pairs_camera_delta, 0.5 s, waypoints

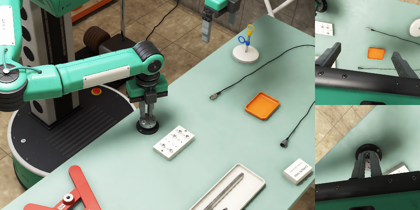R -33 22 1546, -3 71 70, 95 -19 24, 12. L 173 -215 1471, -4 71 71, 67 -51 54, 110. Camera 1150, 4 -71 -71

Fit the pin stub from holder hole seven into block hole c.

R: position x=+1 y=-8 z=-9 rotation rx=+0.0 ry=-0.3 rz=-0.2 grip=-11 | L: position x=+0 y=+0 z=+0
